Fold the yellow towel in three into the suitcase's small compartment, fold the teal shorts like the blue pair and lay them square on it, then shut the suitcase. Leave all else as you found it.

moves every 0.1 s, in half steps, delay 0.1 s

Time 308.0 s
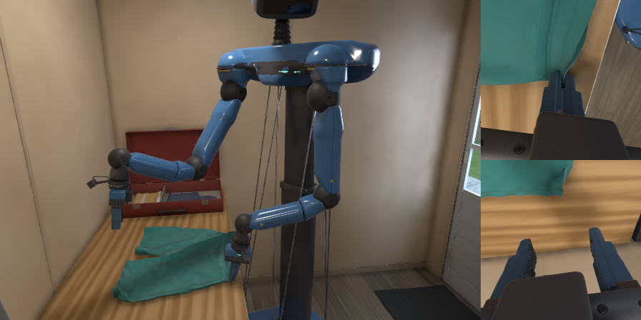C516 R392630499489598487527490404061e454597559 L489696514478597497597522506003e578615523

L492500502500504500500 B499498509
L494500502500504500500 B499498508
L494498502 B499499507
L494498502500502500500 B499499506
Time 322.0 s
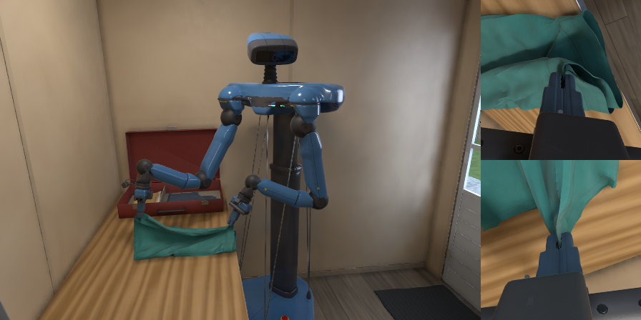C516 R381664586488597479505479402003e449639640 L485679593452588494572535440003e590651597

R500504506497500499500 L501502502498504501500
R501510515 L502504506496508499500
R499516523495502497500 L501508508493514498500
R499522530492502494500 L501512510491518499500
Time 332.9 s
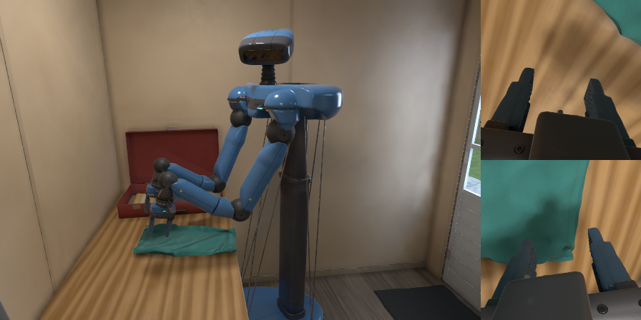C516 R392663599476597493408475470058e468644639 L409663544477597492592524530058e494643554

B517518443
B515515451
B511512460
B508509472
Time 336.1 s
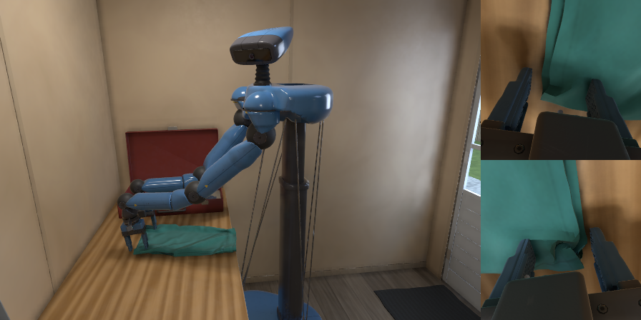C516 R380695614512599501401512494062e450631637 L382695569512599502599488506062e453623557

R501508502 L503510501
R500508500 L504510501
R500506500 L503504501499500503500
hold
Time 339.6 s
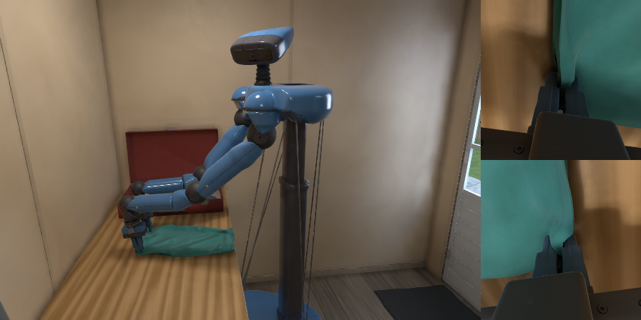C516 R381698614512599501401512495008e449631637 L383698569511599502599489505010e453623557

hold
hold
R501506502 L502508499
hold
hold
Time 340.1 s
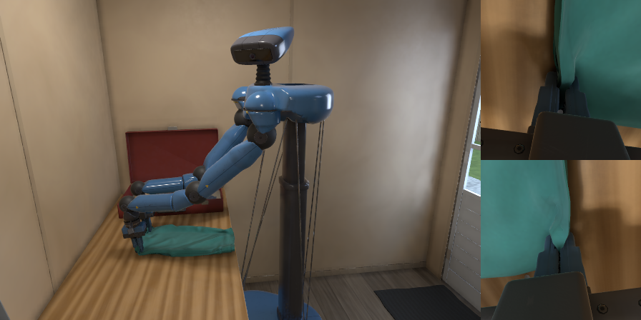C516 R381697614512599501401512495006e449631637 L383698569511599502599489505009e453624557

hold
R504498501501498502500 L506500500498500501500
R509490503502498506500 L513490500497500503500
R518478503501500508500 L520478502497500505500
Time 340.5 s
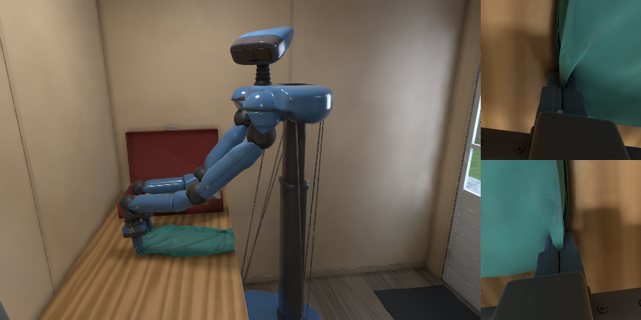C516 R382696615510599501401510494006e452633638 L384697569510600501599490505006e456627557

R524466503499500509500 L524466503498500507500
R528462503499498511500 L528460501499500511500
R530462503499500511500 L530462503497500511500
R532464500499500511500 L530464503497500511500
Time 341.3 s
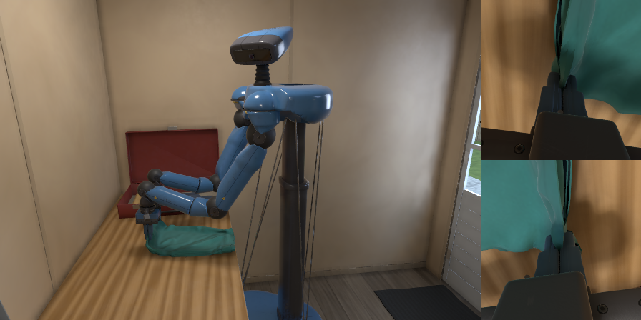C516 R394681616493600500400493494006e471645642 L396681570493600499600507506006e477642556

R517482501500500506500 L519484500
R509492501 L509492501
L502498499500500500500
hold
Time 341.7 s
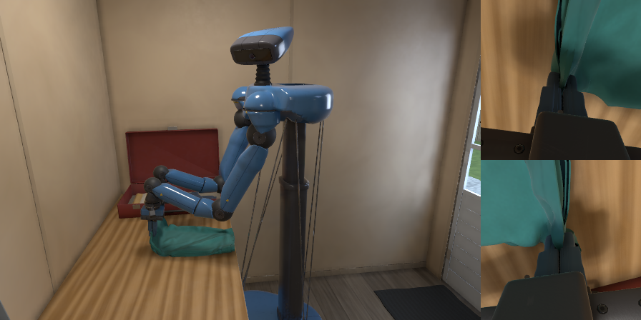C516 R396679616490600500401490494006e473646642 L399679571491600498599509506006e479643556

R500500500
hold
L501498502
hold
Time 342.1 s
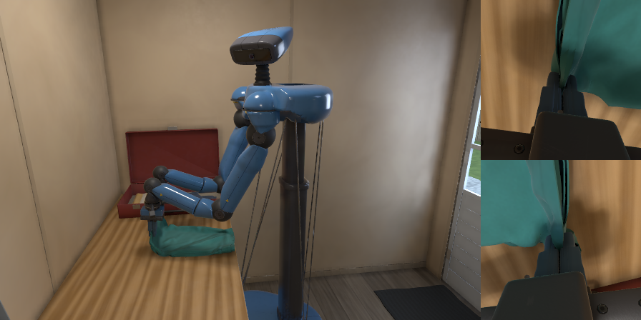C516 R396679616490600500401490494006e473646642 L399679571491600498599509506006e479643556

R503500501 L499500503
L501500502
hold
R500498500
hold
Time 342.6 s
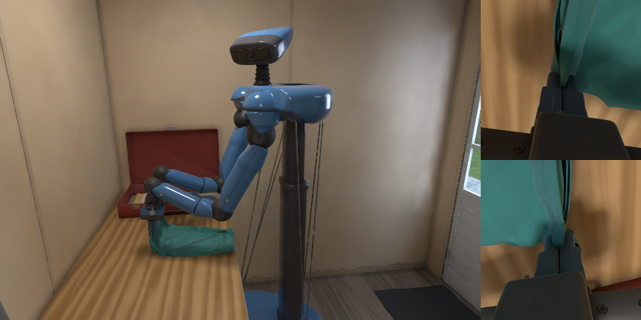C516 R397679616490600500401490494006e473646643 L399679571491600498599509506006e479643556

R502496499 L503496501501500502500
R509492501499500504500 L508490499499500504500
R517486501498500507500 L517484501500500506500
R523480501499500509500 L523480501499500509500
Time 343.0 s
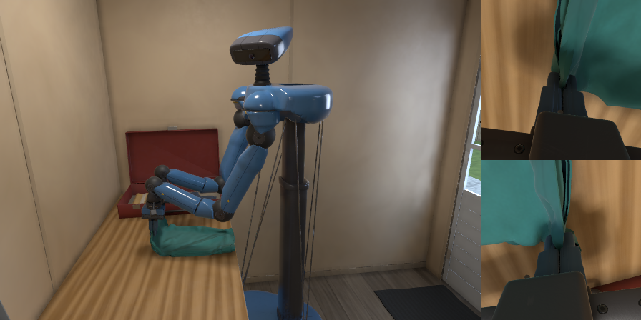C516 R398677616488599499401488494006e476647643 L400677571488599499599512506006e482644556

R530474501499500511500 L530476501499500511500
R537474503498500513500 L536472501500500513500
R541476503498500513500 L540474501499500515500
R543478503498500513500 L542478501499500515500
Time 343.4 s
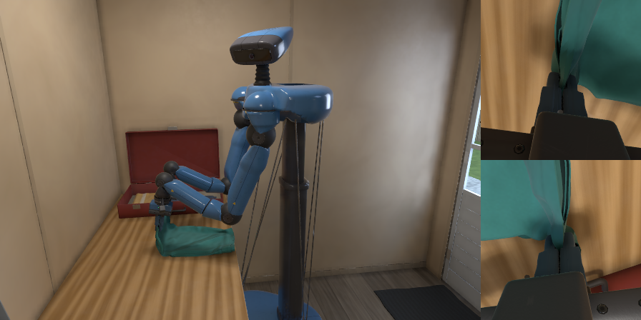C516 R406672616478598498403478494006e485650646 L408672571478598498597522505006e491648555

R545482502499500515500 L542484501499500515500
R545488502499502517500 L543488503499500515500
R544494500497500516500 L545494502499500515500
R543500503498500513500 L545500502498500513500
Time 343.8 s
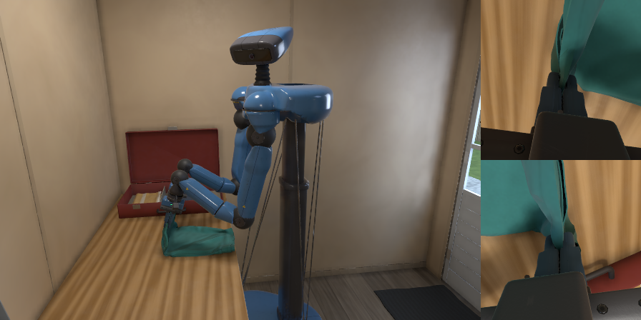C516 R416669617466594496406466495006e498652651 L418669572467594497594534505006e505651552

R545508502499500511500 L547508501497500511500
R547516501499500511500 L545514502499500511500
R547522501497500511500 L545520502499500511500
R545524502497500511500 L546524504499500511500
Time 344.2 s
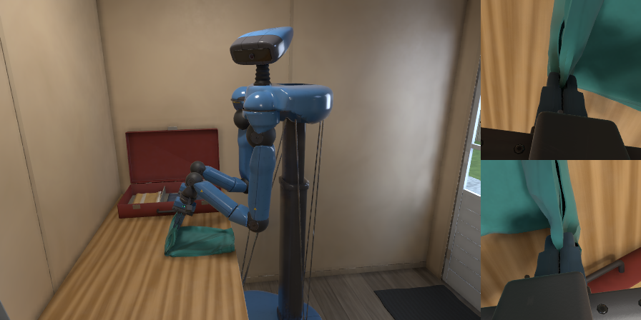C516 R426672617458591495409458495006e512653659 L428672572459591496591542505006e519653548

R543526503499500511500 L545526502499500511500
R543526503499500511500 L543528503499500511500
R541526503497500509500 L540528501499500511500
R539530504499500509500 L539530502499500509500
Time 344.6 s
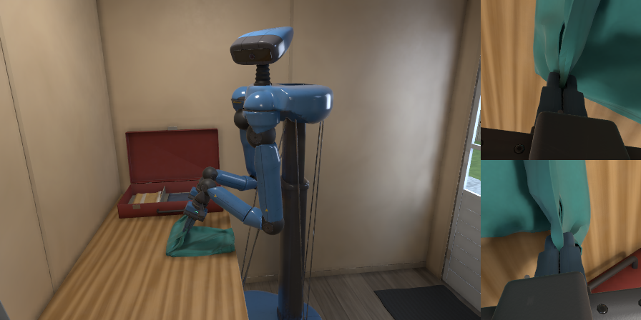C516 R436678618451587494413451496006e524650669 L438678573451587495587549505006e534651540

R537532503501500508500 L537530503499500509500
R534532501498500507500 L535532503499500509500
R530530501498500507500 L530530503500500506500
R526526502500500506500 L526526502499500504500
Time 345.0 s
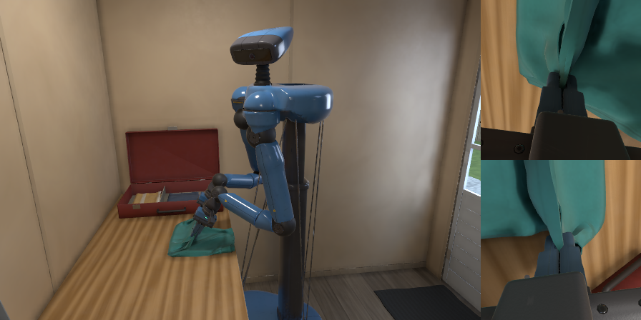C516 R443685618446584494416446496006e529646680 L445685573446584494584554504006e542649532

R520522502499500504500 L519522500499500504500
R513516500 L513516500
R506510500501500502500 L509510501501500502500
R503504501
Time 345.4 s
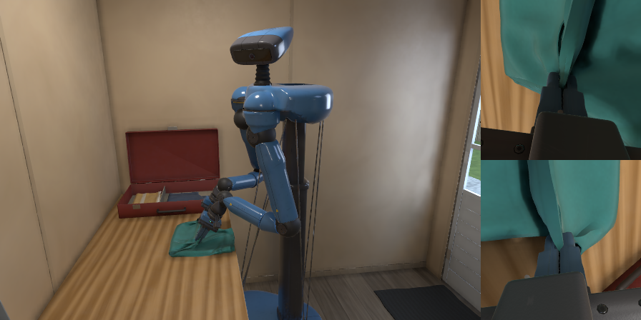C516 R447689618444582494418444496006e529645684 L449689574444582494582557504006e545647528

hold
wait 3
L499500498
hold
hold
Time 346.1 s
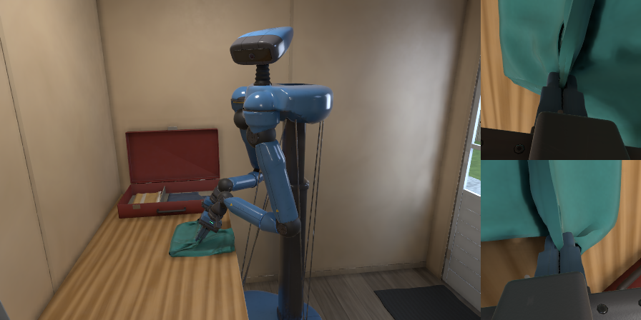C516 R447689618444582494418443496006e530644684 L449689573444582494582557504006e545647528

hold
R511498501 L511500501
R521498501499500498500 L521498501499500498500
R530500501501500496500 L532498500501500496500
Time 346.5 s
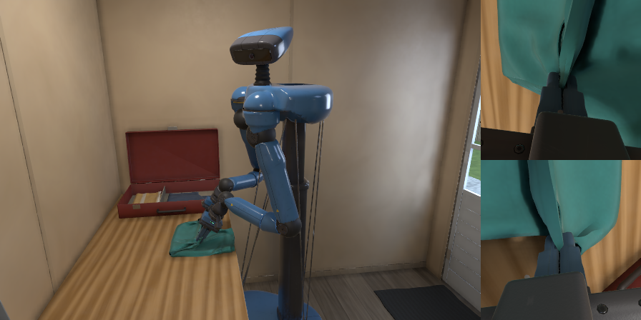C516 R449689619444583494417444496006e529644686 L451689573444583494583556504006e545647527

R536500501500500494500 L539500502500500494500
R539500502500500494500 L541500503500502494500
R539500502500500494500 L541500503503502495500
R539504502500500494500 L540504501502500493500
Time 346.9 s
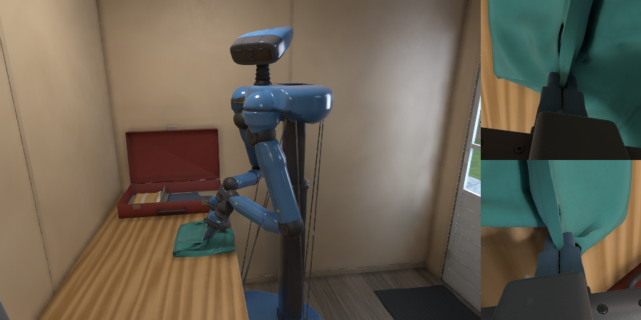C516 R457689619448585494415448496006e527642692 L460689574448585495585553504006e547644521

R537508503502500493500 L538508500499500492500
R530508503502500493500 L532508502500500494500
R523508501 L523508501501500496500
R513504500499500498500 L513504500501500497500
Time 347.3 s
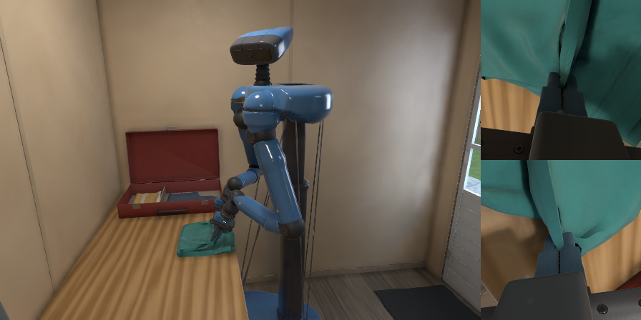C516 R464691619452587495413451496006e523641696 L467691574452587495587548504006e546643516

hold
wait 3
R500500500500500500532 L500500500500500500531
hold
hold
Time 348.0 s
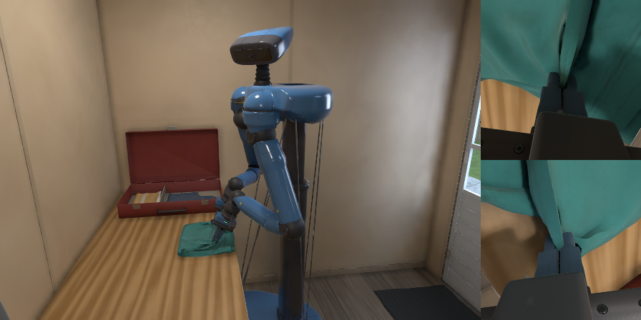C516 R464691619452588495413452496006e523641697 L467691574452588495588548504006e546643516

hold
hold
hold
hold
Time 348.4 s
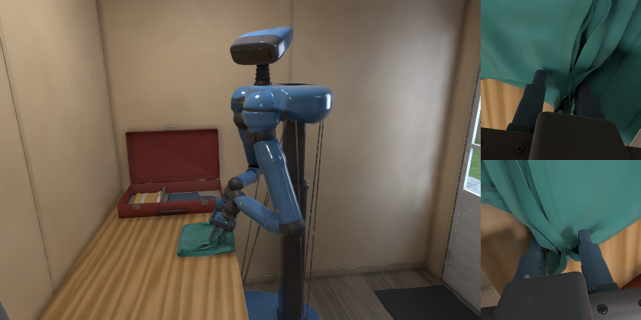C516 R464691620452588495413452496038e523641697 L467691574452588495588548504037e546643516

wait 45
R502500499499500498500 L503500501499500498500
R506500500501500496500 L507502502501500496500
R511502501500500494500 L511502501500500494500
R515502499501500491500 L515502499501500491500
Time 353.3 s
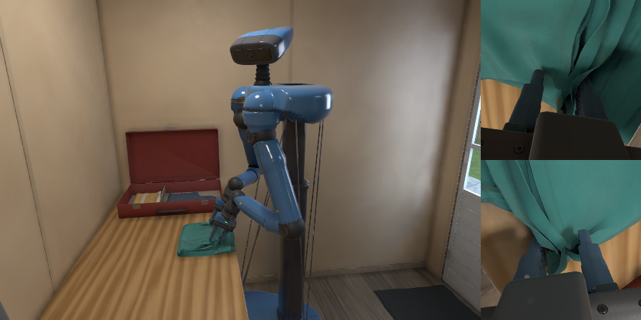C516 R465691619454589495411454496038e523641697 L468691574454589495589546504037e546643516

R519502500501500489500 L518502503501500489500
R521502501503498489500 L521502501500500487500
R522502503502498487500 L521502501502500487500
R520502502501500485500 L521502501502500487500
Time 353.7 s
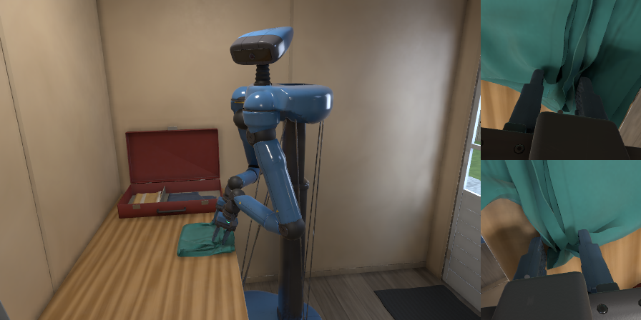C516 R470691620461592496408461494038e523641696 L472692575462592496592538505037e546643516

R520502502501500485500 L521500501502500487500
R521500499502500487500 L521500501501500485500
R521498499502500487500 L520500502501500485500
R520498502501500485500 L520500502502500487500
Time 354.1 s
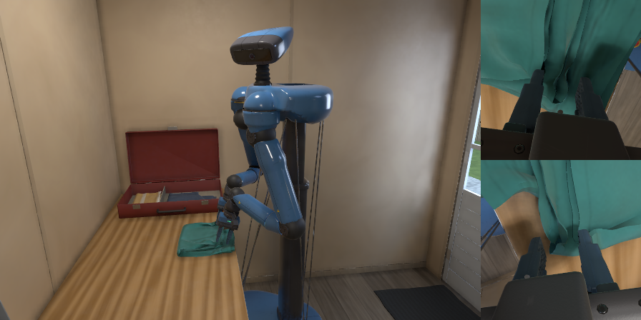C516 R474692620472596497404472494038e524642694 L477692575472596497596528505037e547643518

R518498503501500485500 L520498502502500487500
R515498501502500487500 L515496501501500485500
R511494501502500487500 L511492501502500487500
R506488500501500489500 L508488499501500489500
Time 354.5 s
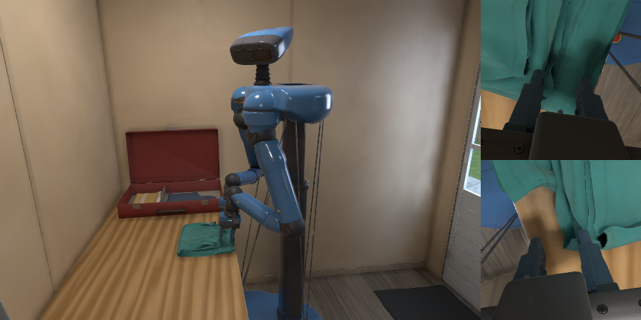C516 R478691620482598498402482494038e526643691 L481691575483598498598517505037e547644521

R502480499501500491500 L506482498501500491500
R502472499502500493500 L504474499500500494500
R503472501501500496500 L502472499500500494500
R500478500 L503476501
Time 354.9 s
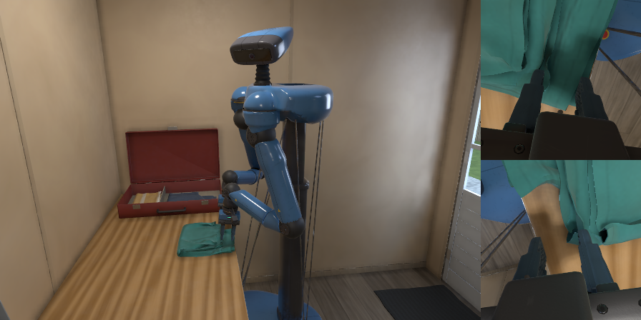C516 R479686620489599499401488493038e526644688 L482686575488599499599512505037e546645524

R500486500499502498500 L502486499
L500494500
hold
hold
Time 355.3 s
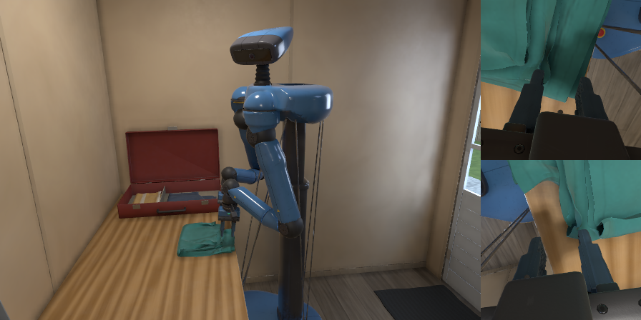C516 R479684620490599498401490494038e526644687 L482684575490599499599510505037e546646524

hold
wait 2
R500492500e499494498 L500494500e501494502
R500480500e499482498 L500482500e501482502
R500470500e499468498 L500468500e501468502
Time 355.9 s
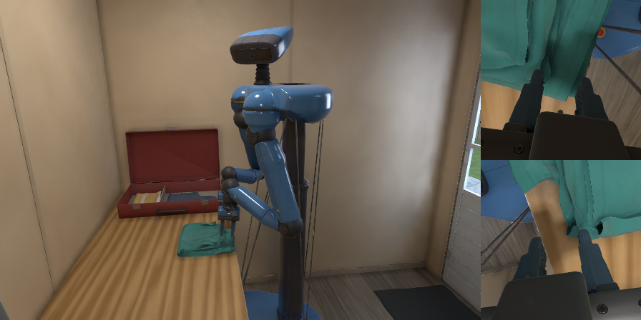C516 R479682620490599498401490494038e526643687 L482682575490599499599510505037e546644524

R500460500e499462498 L500458500e499462503
R500450500e499462496 L500450500e497462503
R500452500e499462496 L500452500e499462503
R500460500e499460498 L500460500e499460503
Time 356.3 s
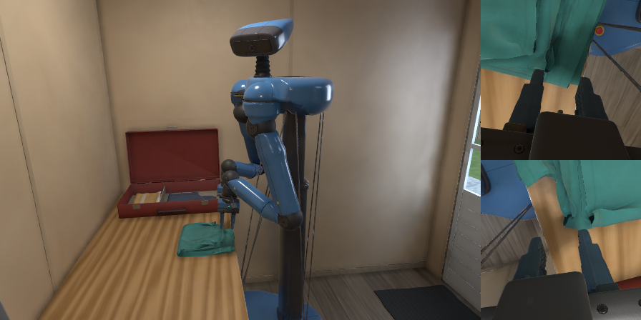C516 R479671620490599498401490494038e526634687 L482671575490599499599510505037e546636525

R500462500e500460500 L500462500e500460500
R500460500e500460500 L500460500e500460500
R500460500e500460500 L500460500e500460500
R500460500e500460500 L500460500e500460500
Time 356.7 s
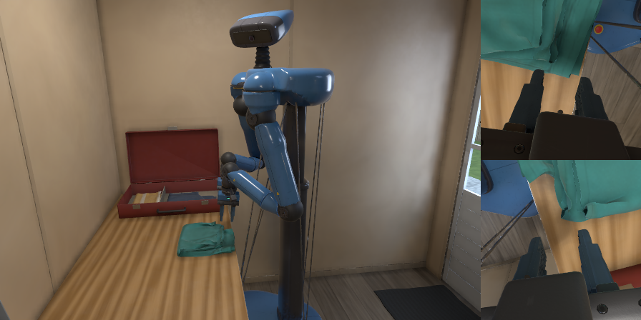C516 R479663620490599498401490494038e526625687 L482663575490599499599510505037e545627525

R500462500e500460500 L500462500e500460500
R500460500e500460500 L500460500e500460500
R500460500e500460500 L500460500e500460500
R500462500e500460500 L500462500e500460500
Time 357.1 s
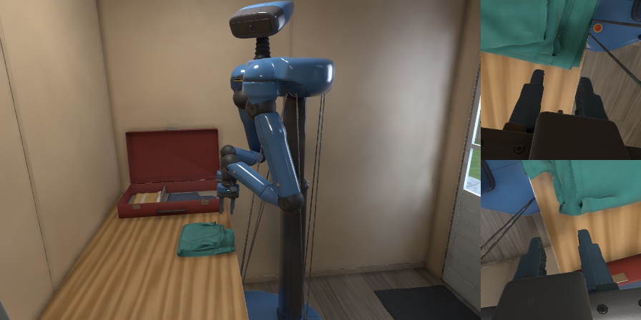C516 R479654620490599498401490494038e526616687 L482654575490599499599510505037e546618525

R500462500e500460500 L500462500e500460500
R500466500e500460500 L502466499e502460499
R500476500e501462502 L502476499e504462499
Re501480502 L500490500e502480499
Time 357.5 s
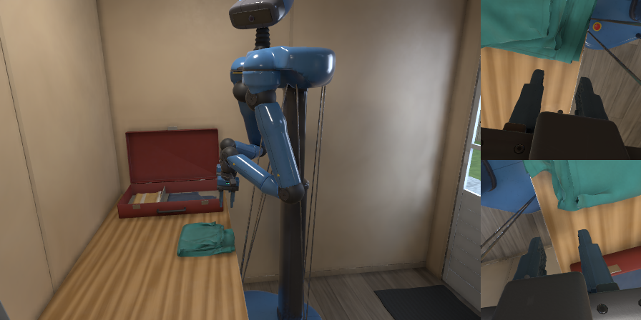C516 R479646620490599498401490494038e526608687 L482647575490599499599510505037e546609524

Le501496502
hold
hold
hold
R488504502501498497530 L488504496499500498530
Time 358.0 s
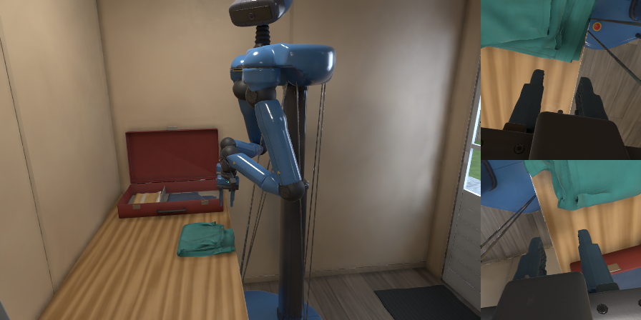C516 R479646620490599498401490494038e526607687 L482647575490599499599510505037e546608524

R473512502 L473512490
R457520504501500496500 L456522487501500496500
R442528504500500494500 L442528483502500493500
R434534505500500494500 L434532479500500494500
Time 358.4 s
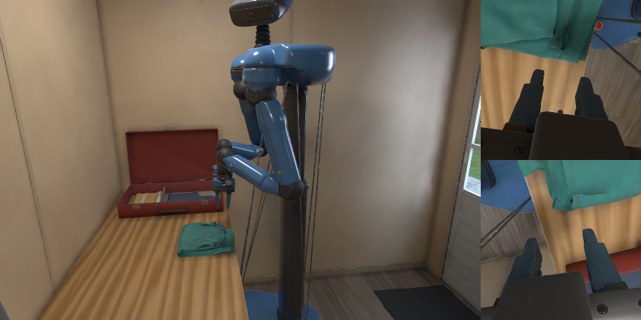C516 R472650621493600499400493494062e528610677 L475650573493600499600507505041e544611534

R430534506503500495500 L429534477500500494500
R429534507503500495500 L427534478500500494500
R430534506502500493500 L427534478500498494500
R430534506502500493500 L429534477500498494500
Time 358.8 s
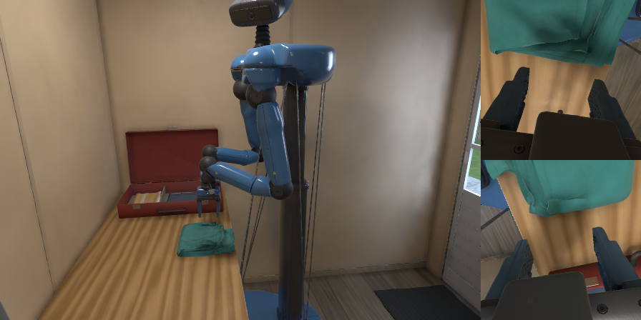C516 R456658622498600500400498493068e521614664 L459658568499600500600501506067e533614544

R430534506500500494500 L429534477500500494500
R430534506500500494500 L430534479500500494500
R430534506503500495500 L430534479500500494500
R434532505503500495500 L434532478501500496500
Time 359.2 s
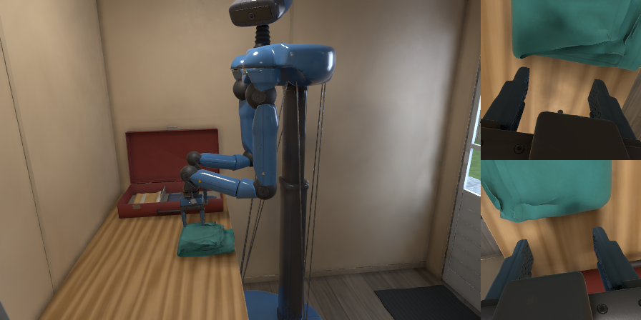C516 R440666624504600500400504493068e508615656 L443666563504600501600496506067e517615548

R441530505501500496500 L439530480501500496500
R453522503501500496500 L453522486499500496500
R469514502 L469514489499500498500
R486506502 L485506494
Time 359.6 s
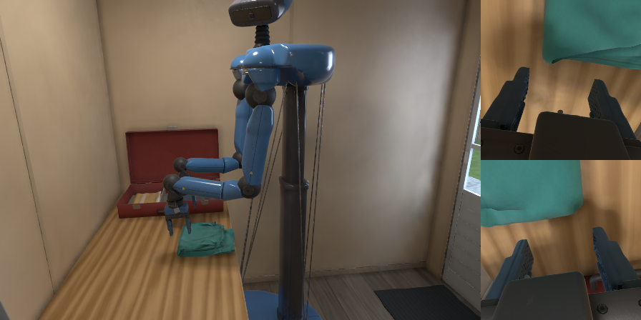C516 R428672624508600501401508493068e498615652 L431672559508600501599492506067e505614549

hold
hold
hold
R498510494501500497489 L500510506499500498490
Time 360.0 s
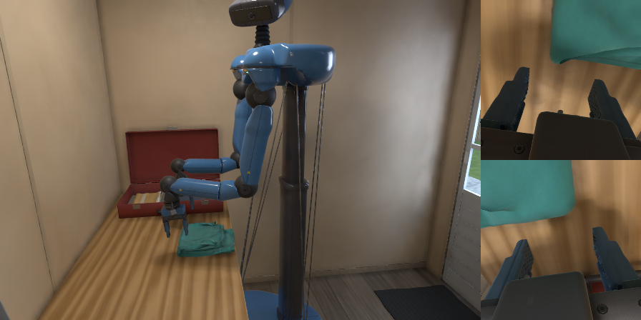C516 R427673625508600501401508493068e497615652 L430673558508600501599492506067e505614549

R496522487500502494500 L498522513500500494500
R496530482499502492500 L495530518501500491500
R496536482501500489500 L495538518501498489500
R499542485501500489500 L499542517501498489500
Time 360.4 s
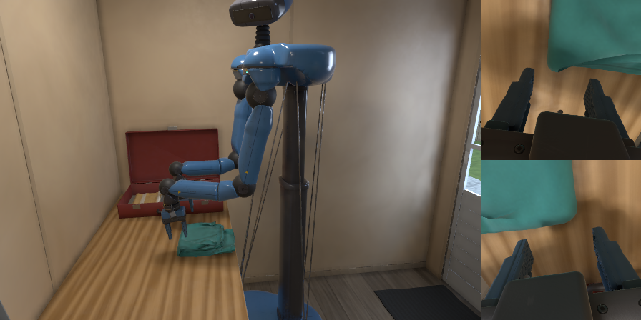C516 R426678622513599502401513494058e492614649 L430678561513599501599487506057e500613550

R502542487501502489500 L502540514501500491500
R505542490501500491500 L507540508501500491500
R506540494500500494500 L506540504502500493500
R507534496500500494500 L505536503500500494500
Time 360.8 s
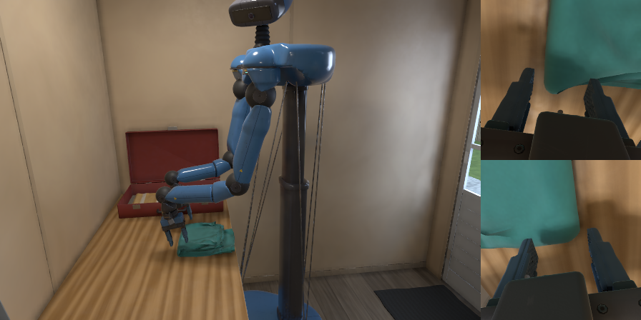C516 R427688619521598503402521494057e487613647 L430688564521598502598479507057e494612551

R506526498 L505526503501500496500
R502512499499500498500 L503512501
R503502501 L502502499
hold
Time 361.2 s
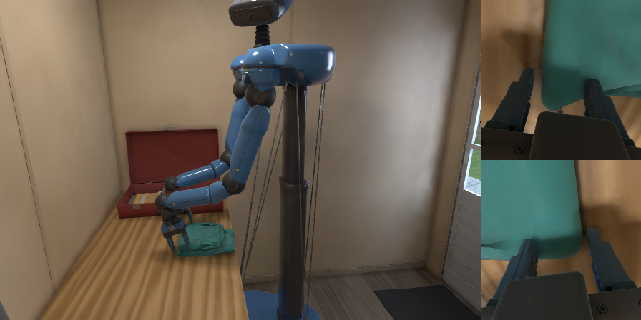C516 R428693619524597502403524495057e485613646 L431693564524597502597476506057e493611552

hold
hold
hold
R500506500 L499506503
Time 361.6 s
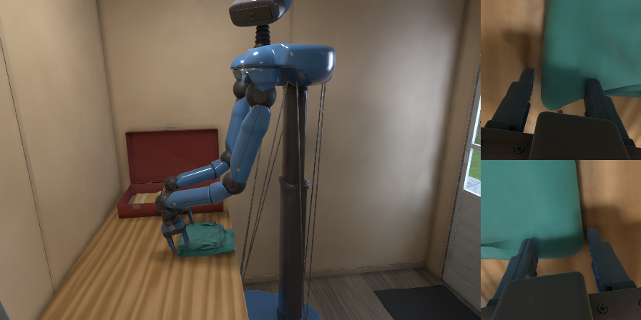C516 R428693619524597502403524495057e485613646 L431693564523597502597476506057e493611552

R500512500 L501512504
R502514499 L502514506
R502514499 L502512506
L501506504
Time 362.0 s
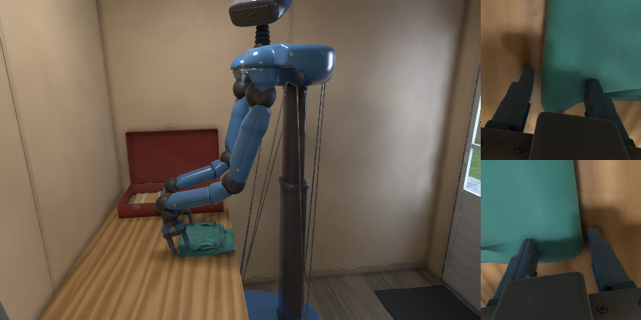C516 R428695619524597502403524495057e484613646 L431695565524597502597476506057e492611552

R501502502
hold
L500500500
hold
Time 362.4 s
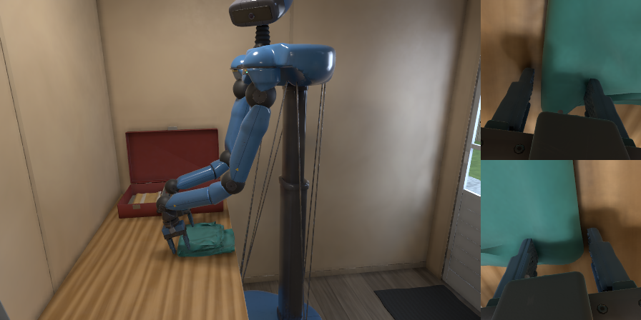C516 R428696619524597502403524495057e484613646 L431696565524597502597476506057e492611552

hold
R502500499 L502502499
R502502499 L502504499
L502506499
L502506499
R500502500 L503508501
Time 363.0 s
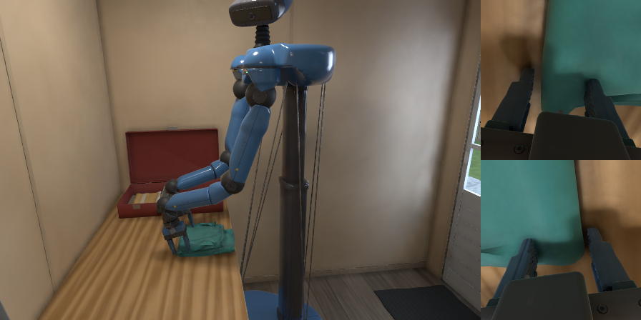C516 R429696619524597502403524495057e485613646 L432697565524597502597476506057e491611552

L503508501
hold
hold
hold
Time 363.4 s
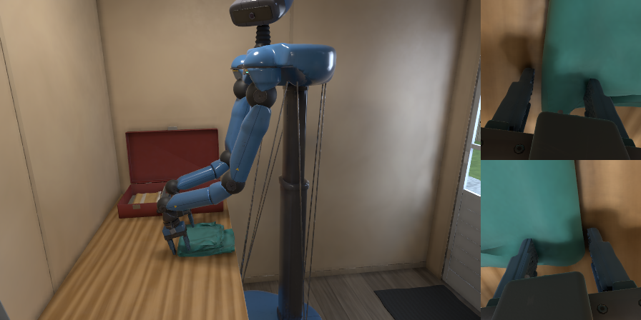C516 R429697619524597502403524495057e484612646 L432697565523597502597477507057e492611552

R500500500500500500460 L503508501501500497460
R500500500500500500460 L503508501501500497460
R500500500500500500460 L502506499501500497460
hold
hold
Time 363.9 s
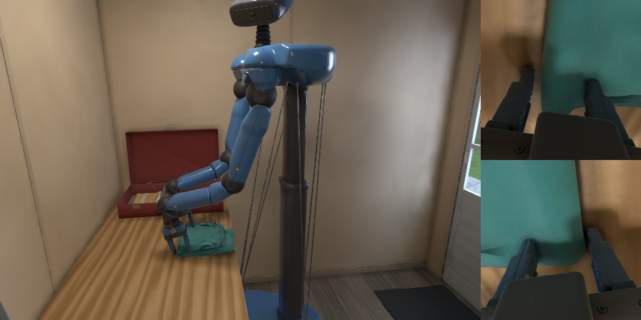C516 R429697619523597502403524495050e485613646 L432697565523597502597477507049e491611552

R498500501500500500490 L503504501500500500490
R500502500500500500490 L503502501501500502490
R502502499500500500491 L504506499500500500491
R502502499500500500491 L502506499500500500491
